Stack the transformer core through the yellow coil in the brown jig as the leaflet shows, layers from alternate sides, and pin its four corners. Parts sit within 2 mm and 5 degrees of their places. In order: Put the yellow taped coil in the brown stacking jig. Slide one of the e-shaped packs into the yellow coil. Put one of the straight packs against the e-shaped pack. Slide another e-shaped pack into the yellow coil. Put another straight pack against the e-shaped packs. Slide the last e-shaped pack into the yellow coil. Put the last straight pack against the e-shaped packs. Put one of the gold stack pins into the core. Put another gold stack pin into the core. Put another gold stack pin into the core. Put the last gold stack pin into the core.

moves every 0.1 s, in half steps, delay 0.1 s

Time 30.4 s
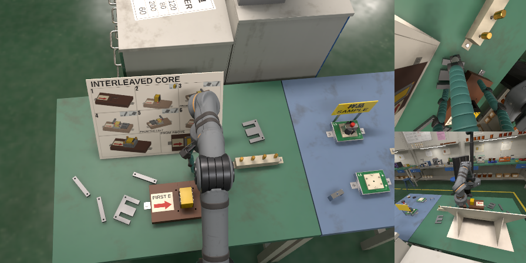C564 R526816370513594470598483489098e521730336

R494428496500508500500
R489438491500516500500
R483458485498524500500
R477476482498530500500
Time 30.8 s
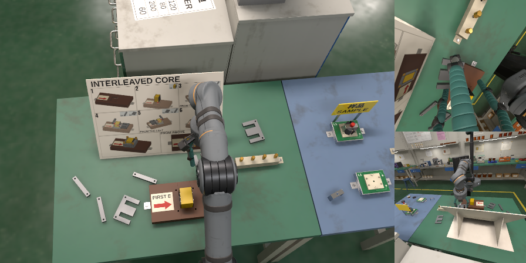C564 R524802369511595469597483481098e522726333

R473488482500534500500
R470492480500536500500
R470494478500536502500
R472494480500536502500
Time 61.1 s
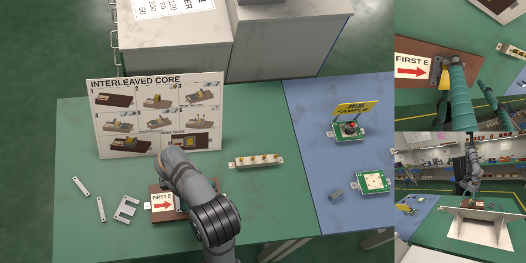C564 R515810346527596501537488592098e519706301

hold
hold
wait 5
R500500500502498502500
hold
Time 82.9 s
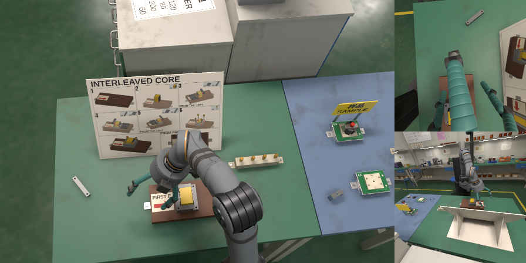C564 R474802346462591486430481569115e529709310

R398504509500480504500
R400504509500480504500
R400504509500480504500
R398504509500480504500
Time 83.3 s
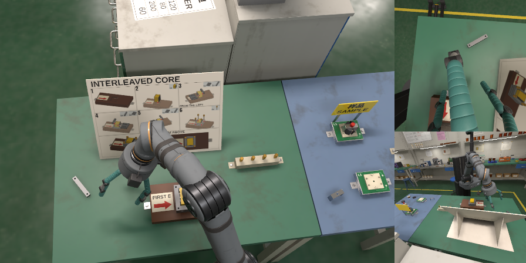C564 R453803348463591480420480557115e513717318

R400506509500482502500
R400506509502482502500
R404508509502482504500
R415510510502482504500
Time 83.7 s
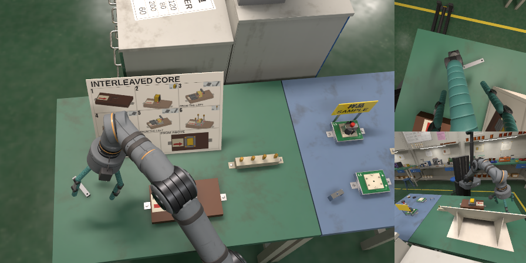C564 R431804350467591474413480544115e495730325

R434516509500488504500
R456522505500492502500
R478518506
R492512505
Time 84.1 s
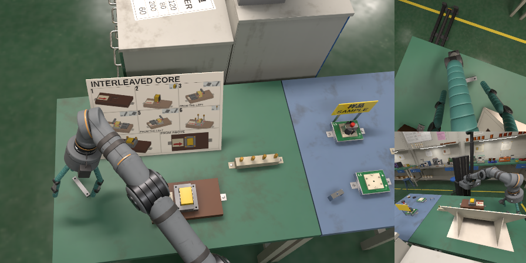C564 R417808351468590471409479535115e480747329

R498506504
hold
hold
hold
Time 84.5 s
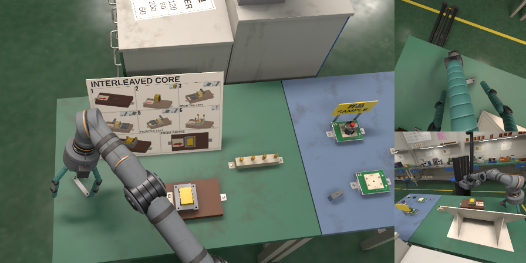C564 R416810352468590471409479535115e479749330

hold
R500510500500500502500
R498522502
R498532502
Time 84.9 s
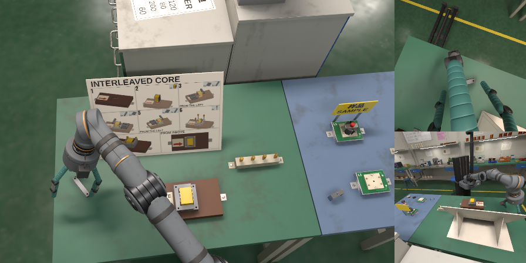C564 R416810352468590471409478535115e479748329

R496536502500500500495
R498528500
R500516502
hold
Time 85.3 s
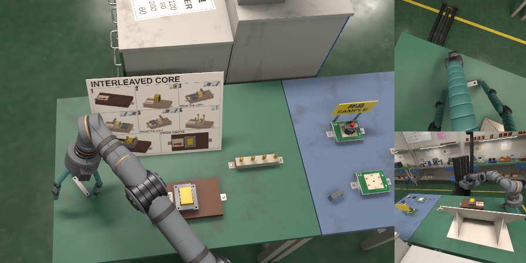C564 R415817352468590471409478535111e479750330

hold
hold
R500500500500500500476
hold
hold
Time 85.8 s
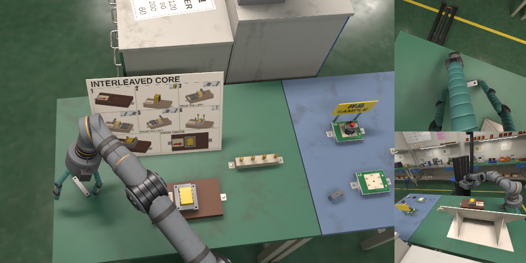C564 R416818352467590471409478535110e480750330

hold
hold
hold
hold
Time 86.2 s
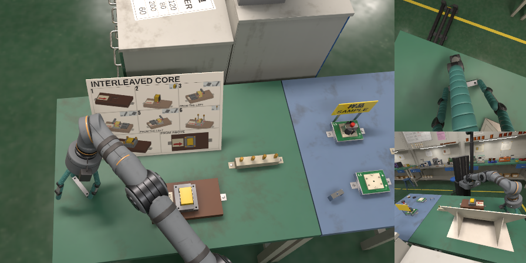C564 R416818352467590471409478535099e480750330

hold
hold
hold
R502494500
R508484499500502500500
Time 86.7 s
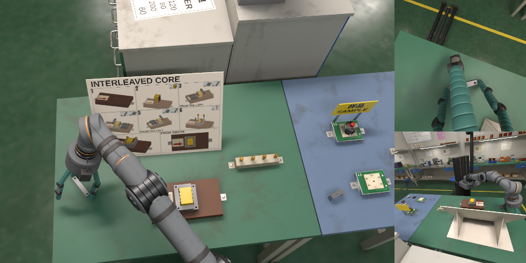C564 R416818352467590471409478535098e479750330

R524474498500506500500
R544468497500508500500
R570466497500512500500
R586470494500514500500
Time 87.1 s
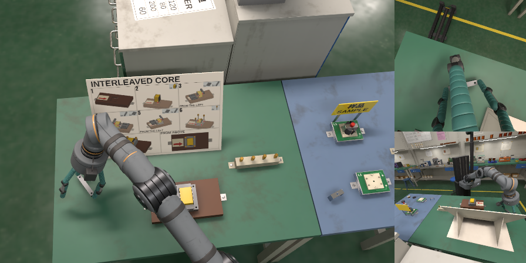C564 R422812352466590473411478539098e485742329

R596474493500516498500e580420474
R600478491498516498500e578430472
R602480491498516498500
R602478493498516496500
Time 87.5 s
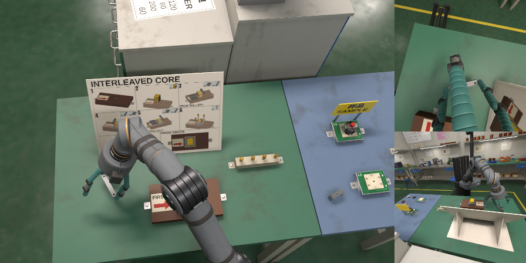C564 R442807350462590478417477550098e503724323

R602476493498516496500
R600478491498516496500
R600480493498516498500
R600480493498518498500
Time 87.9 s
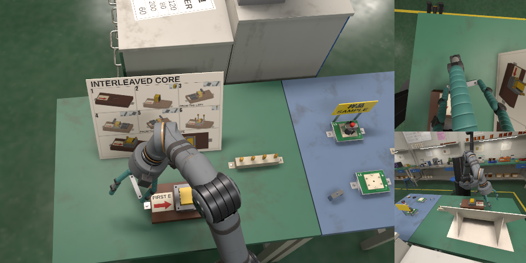C564 R464802349460590483424477561098e521713315

R600480493498516496500
R600478493498516496500
R600478495498516498500
R600480495498518498500
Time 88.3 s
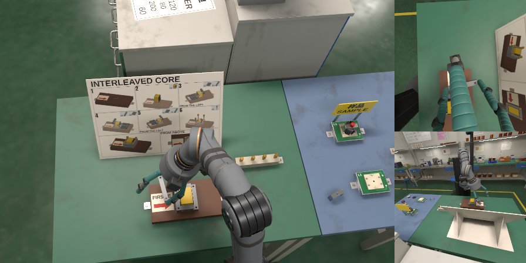C564 R485797347458590489433478570098e536707306

R596484493496516498500
R586492494498514498500
R566512497498510498500
R546530499498508498500
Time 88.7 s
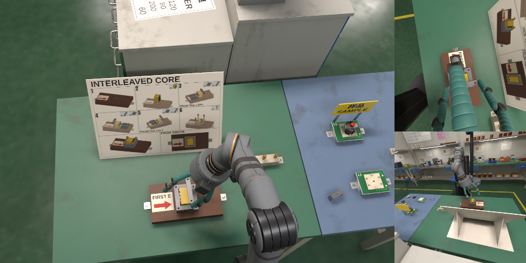C564 R505795346457590494441478578098e548705298

R524542500
R508542499
R502528500
R500514500
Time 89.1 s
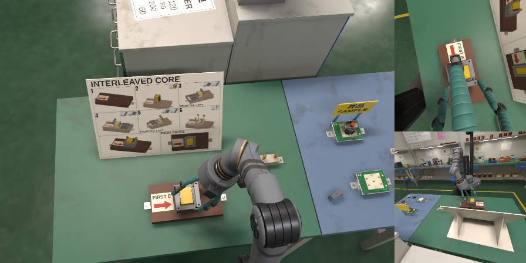C564 R509803345457590493443479580098e550705300

R500506500
hold
hold
hold
hold
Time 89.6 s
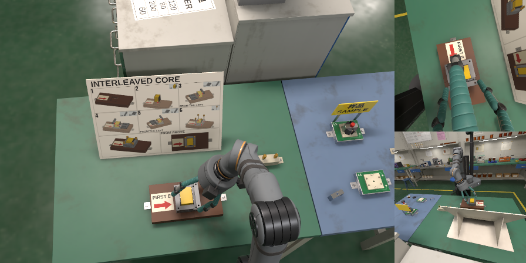C564 R509804345458590494443479580098e550706301

R498502500
R496506500500500498500
R492508499
R492508499
R494506498
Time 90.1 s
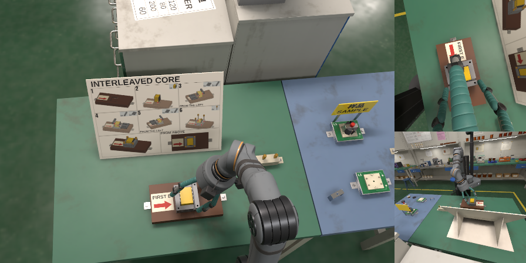C564 R508806345459591494443480580098e549706301

R496502500
R498500500
R500500500500500500513
R500500500
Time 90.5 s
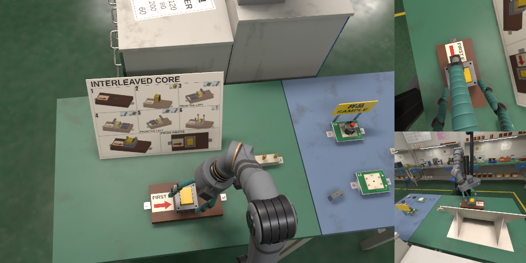C564 R507806345459591494443480580098e548706302

hold
hold
hold
hold
R500490500
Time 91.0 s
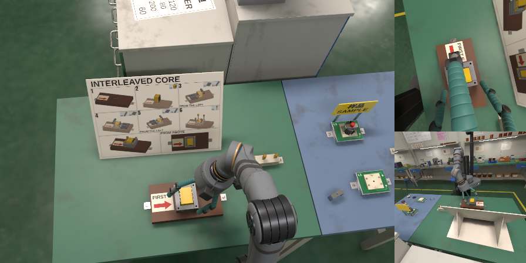C564 R507806345459591494443480580111e548706302

R500478500
R502456500
R506438502500500498460
R517436513500504496460
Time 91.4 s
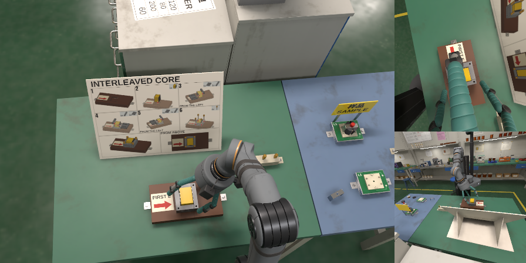C564 R507801345459591494443480580111e549705299

R530446524499506492460
R551472540499508484460
R570498555499512480460
R581516564498514478460
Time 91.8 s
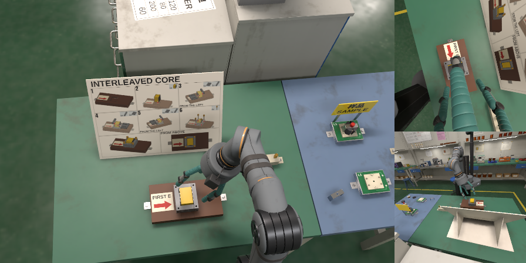C564 R514790350465593496445483582087e550705297

R587522568500514474460
R589524568502514474463
R587524568502516474500
R585524566502516474500
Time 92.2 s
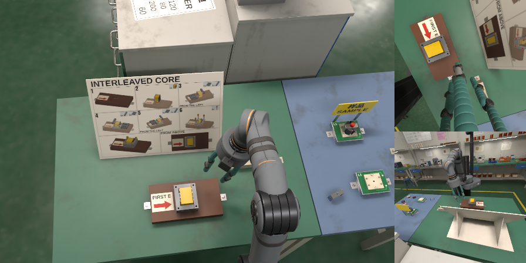C564 R532794364481598497452493587051e551708308

R579526560502514476500
R562528548503510482500
R543528533501506486500
R524522520501504492500
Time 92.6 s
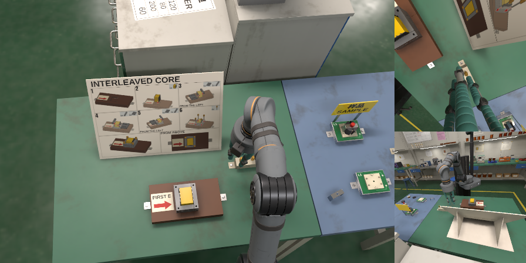C564 R549799376497600498460500592032e552713319

R509516509502502496500
R502508502
hold
hold
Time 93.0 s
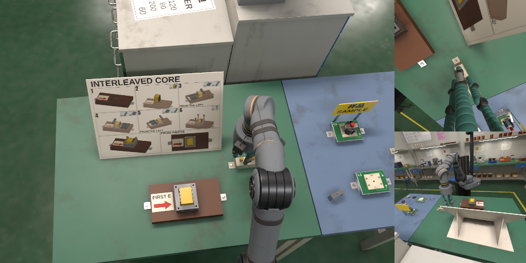C564 R552803379501600499462501592032e552715322

hold
hold
R500508500
R502518502500500500491
R502528502
